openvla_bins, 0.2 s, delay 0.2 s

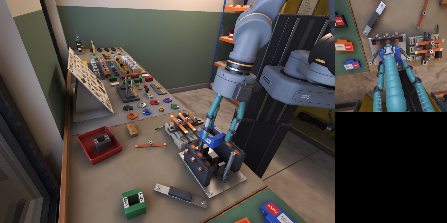R 150 66 524, -16 86 48, -88 -34 33, 70. Base. Camera 1345, 4 -84 -54

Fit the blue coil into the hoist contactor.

129 144 138 129 130 130 112 128 128 128
